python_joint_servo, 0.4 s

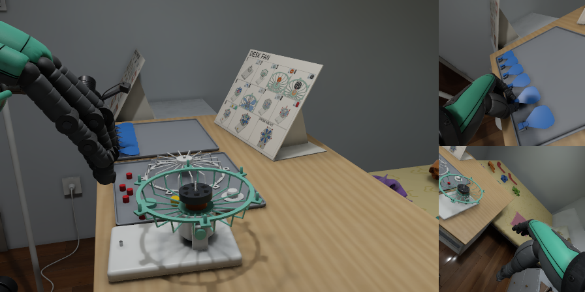R joints 106 79 -51 126 -80 89 -154, 419 -239 322, 0 0 -100, 91 42 0, 96, tips 15 -12 123, 21 106 124, 4 106 125, -13 107 122, -28 104 102. L joints 116 137 -112 123 36 -77 107, 234 649 28, 24 6 -97, 28 -96 1, 0, tips 15 -36 124, 16 -58 126, 7 -44 68, -10 -41 60, -21 -40 55. Torso joints 160. Base. Camera 574 -510 442, -2 94 -34, 100 2 -1
right.servo_j([1.846, 1.376, -0.884, 2.196, -1.401, 1.560, -2.695])
right.gripper.move(0.096)
right.move_thumb(0.015, -0.012, 0.123)
right.move_index(0.021, 0.106, 0.124)
right.move_middle(0.004, 0.106, 0.125)
right.move_ring(-0.013, 0.107, 0.122)
right.move_little(-0.028, 0.104, 0.102)
left.servo_j([2.026, 2.388, -1.953, 2.147, 0.633, -1.345, 1.862])
left.gripper.move(0.000)
left.move_thumb(0.015, -0.036, 0.124)
left.move_index(0.016, -0.058, 0.126)
left.move_middle(0.007, -0.044, 0.068)
left.move_ring(-0.010, -0.041, 0.060)
left.move_little(-0.021, -0.040, 0.055)
torso.move(0.160)
base.move(0.000, 0.000, 0.000)

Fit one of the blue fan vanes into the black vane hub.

right.servo_j([1.847, 1.375, -0.884, 2.195, -1.400, 1.561, -2.695])
left.servo_j([1.991, 2.432, -1.815, 2.238, 0.739, -1.304, 1.671])
left.move_thumb(0.016, -0.042, 0.122)
left.move_index(0.017, -0.051, 0.124)
left.move_middle(0.007, -0.044, 0.067)
left.move_ring(-0.011, -0.041, 0.060)
left.move_little(-0.021, -0.040, 0.054)
